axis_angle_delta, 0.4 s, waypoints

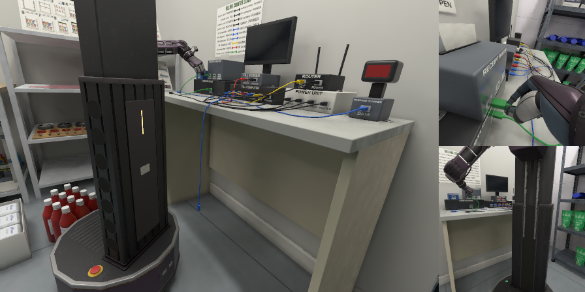R -98 -580 968, -33 -42 -85, -79 61 1, 0, tips 12 33 103, 14 47 104, 6 37 59, -8 34 53, -18 33 48. Base. Camera -684 530 939, 36 -88 -31, -92 -40 6

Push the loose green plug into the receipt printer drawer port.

position: -0.2 -0.6 0.1; thumb: 0.3 1.7 -0.7; index: 0.3 -1.7 -0.7; middle: 0.0 0.0 -0.4; ring: 0.0 0.0 -0.3; little: 0.0 0.0 -0.3
